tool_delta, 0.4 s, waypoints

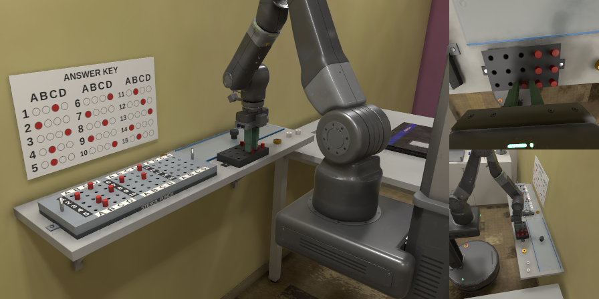R 89 453 1202, 0 100 0, 66 0 75, 22. Base. Camera 498, 0 36 93, 100 -1 0

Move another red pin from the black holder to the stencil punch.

R500499504500500500485
